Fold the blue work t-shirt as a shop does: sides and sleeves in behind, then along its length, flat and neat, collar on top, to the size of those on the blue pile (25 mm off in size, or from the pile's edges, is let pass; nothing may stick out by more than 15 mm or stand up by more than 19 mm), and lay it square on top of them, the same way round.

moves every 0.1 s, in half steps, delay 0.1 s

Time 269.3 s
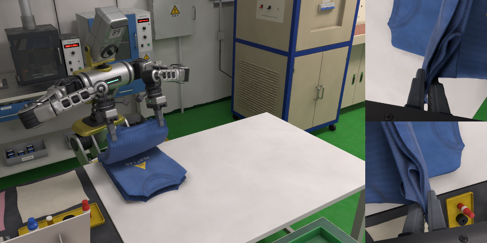C526 R425665554515596476552472420007e349633550 L471665584515596477448528581007e494630660

R512514478511500507500 L514514477510500505500
R511516477510500505500 L511514477511500507500
R512514478510500505500 L511516477511500507500
R512514478509500506500 L512516478509500506500
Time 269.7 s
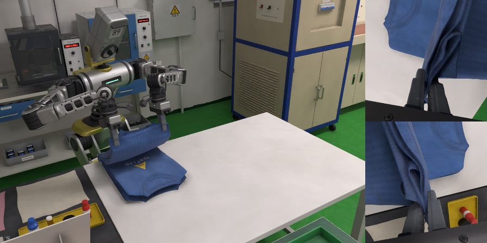C526 R428669548510598486553482417007e353634550 L474669578510599486446517583007e488631654

R510514482509500506500 L513514483508500505500
R509514485508500505500 L509512485508500505500
R509512488508500505500 L506510487508500505500
R507508489505500504500 L507508489505500504500
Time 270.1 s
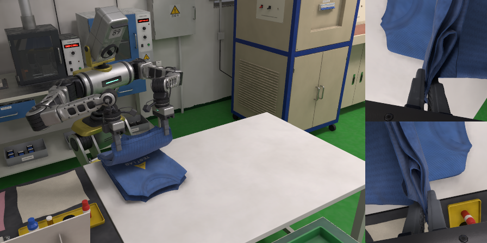C526 R430671545506599491554489417007e356635550 L476671575506599491446511583007e485631650

R503504493
L502502499
hold
hold
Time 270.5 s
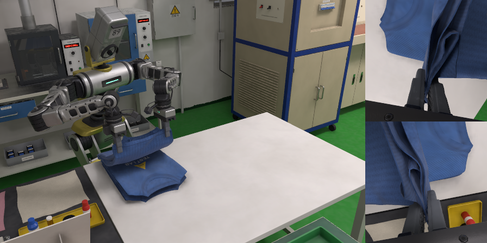C526 R431672544505600492554491416007e358636550 L477672574505600492446509584007e483632649

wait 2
R501500502503500501500
R502500503 L499498503 B501500499
R499500506 L497498507 B503500497
R495500508 L495500508 B505500496
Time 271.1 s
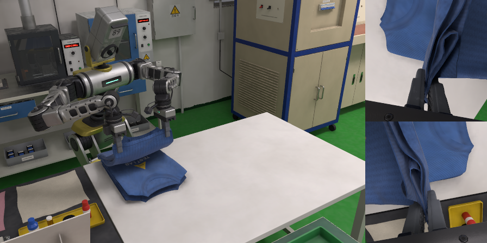C526 R431672544505600493554492416007e358636550 L477672574505600492446509584007e483632649

R495500508 L495502510503498501500 B506500495
R497500511500498500500 L497500514 B507500494
R497500514 L496500517 B508500493
R498500515500498500500 L495500519500498500500 B509500493
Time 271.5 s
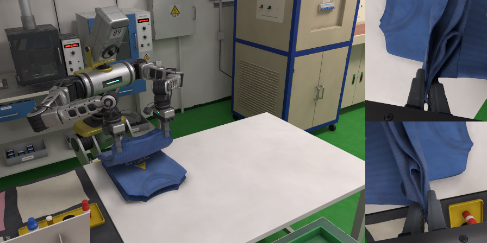C526 R430672544505600493553491416007e357636548 L476672573505600493447508584007e486632647

R499500517 L495500522 B509500492
R497500518501496502500 L496500524500496500500 B510500491
R497500518 L496500524 B510500491
R500500519500496500500 L497500525501498502500 B510500491
